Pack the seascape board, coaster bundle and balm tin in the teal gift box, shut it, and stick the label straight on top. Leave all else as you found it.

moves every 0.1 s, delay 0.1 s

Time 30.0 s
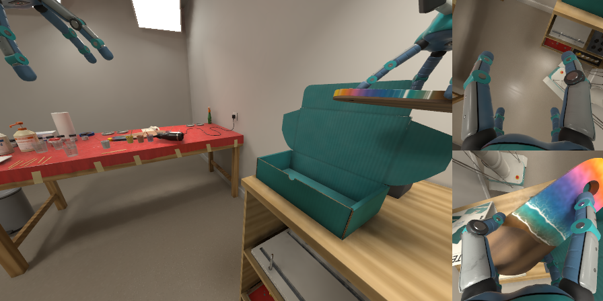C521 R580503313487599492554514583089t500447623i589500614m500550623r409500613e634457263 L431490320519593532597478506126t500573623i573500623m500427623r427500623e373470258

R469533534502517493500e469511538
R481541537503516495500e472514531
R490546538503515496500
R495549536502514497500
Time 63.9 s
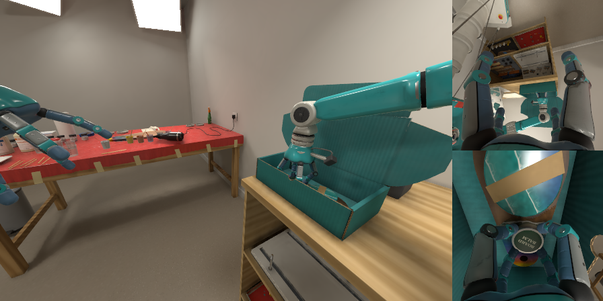C521 R557569354500600500404500529045t500471622i529500622m500530622r470500622e594493295 L432529304558581509432541561126t500573623i573500623m500427623r427500623e364502239

Rt500505499i491500498m501491498r508500498
R500497499t500499500i500500501m500500501r500500501
R500496499t500498500i502500500m500501500r499500500
R500496500t500497500i503500500m500502500r498500500
R500492500t500497500i503500499m500503499r497500499
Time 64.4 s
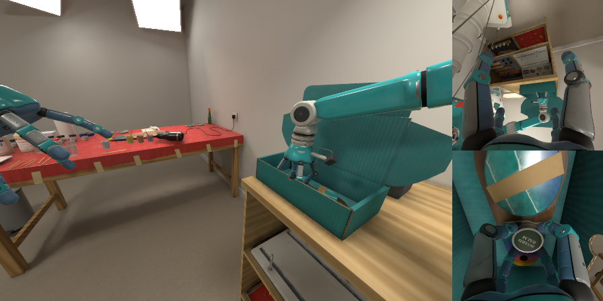C521 R557568353500600500404500529049t500470623i531500623m500532623r469500623e594493295 L432529304558581509432541561126t500573623i573500623m500427623r427500623e364502239

R500486499t500492500i508500500m500508500r492500500
R500478498t500492500i508500500m500508500r492500500
R500472495 L500499499
R497465486501500501500
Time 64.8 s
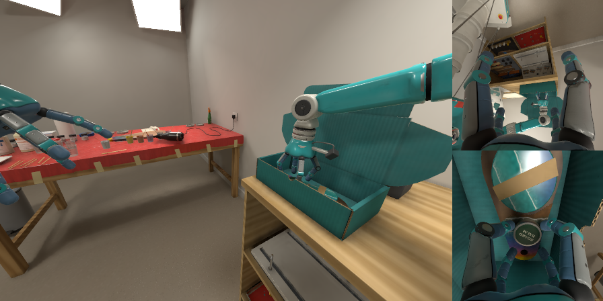C521 R557563353500600500404500529061t500463623i537500623m500537623r463500623e595490295 L432529304558581509432541561126t500573623i573500623m500427623r427500623e365502239

R492459472503500502500i502500500r498500500e527473492
R490456460503500502500
R489458454503500502500
R488462452503500503500
